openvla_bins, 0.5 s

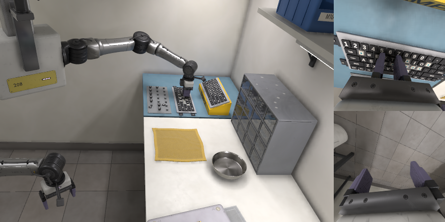R -422 340 1038, -9 83 56, -79 28 -55, 94. L 119 -111 1643, -10 80 59, 9 60 -80, 24. Camera 1591, 9 -83 -55

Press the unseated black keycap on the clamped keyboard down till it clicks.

128 128 128 128 128 128 255 126 136 142 128 128 128 65
